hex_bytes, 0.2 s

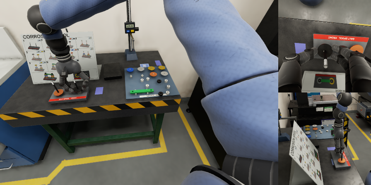R -346 470 529, 0 100 0, -99 0 -14, 41, tips 0 -33 176, 15 31 178, -15 30 178. Base. Camera 530, 0 69 72, 100 0 0

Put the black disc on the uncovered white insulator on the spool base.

8067FC87B800800800D4D8007CB81080083381180082B811800800800
